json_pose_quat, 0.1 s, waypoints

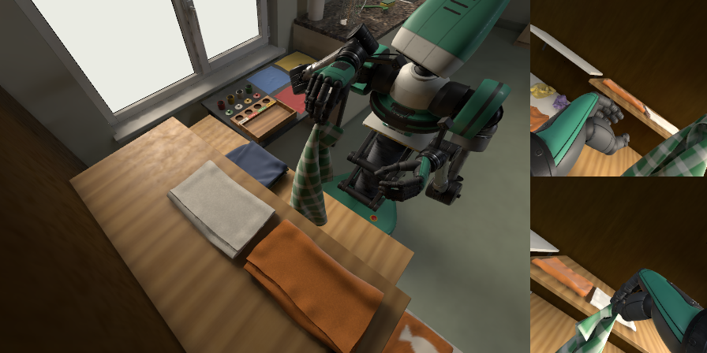R 602 -61 565, 62 8 -78, 77 9 63, 0, tips 13 39 125, 22 48 125, 5 50 126, -13 47 122, -28 48 109. L 542 111 416, 68 -72 -18, -74 -64 -22, 28, tips 15 -25 124, 21 -68 125, 4 -68 126, -13 -69 121, -27 -71 109. Base. Camera 994 158 949, -39 -43 -81, -69 72 -6
{"right": {"position": [0.602, -0.061, 0.565], "rotation": [0.218, 0.627, 0.704, 0.252], "gripper": 0.000, "thumb": [0.013, 0.039, 0.125], "index": [0.022, 0.048, 0.125], "middle": [0.005, 0.050, 0.126], "ring": [-0.013, 0.047, 0.122], "little": [-0.028, 0.048, 0.109]}, "left": {"position": [0.542, 0.111, 0.416], "rotation": [0.186, 0.667, -0.382, 0.613], "gripper": 0.028, "thumb": [0.015, -0.025, 0.124], "index": [0.021, -0.068, 0.125], "middle": [0.004, -0.068, 0.126], "ring": [-0.013, -0.069, 0.121], "little": [-0.027, -0.071, 0.109]}, "base": [0.000, 0.000, 0.000]}

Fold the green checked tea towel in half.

{"right": {"position": [0.617, -0.046, 0.522], "rotation": [0.217, 0.625, 0.706, 0.252], "thumb": [0.021, 0.085, 0.097], "index": [0.018, 0.024, 0.111], "middle": [0.005, 0.036, 0.117], "little": [-0.028, 0.049, 0.109]}, "left": {"position": [0.538, 0.089, 0.399], "rotation": [0.250, 0.659, -0.298, 0.644], "thumb": [0.015, -0.024, 0.124]}}
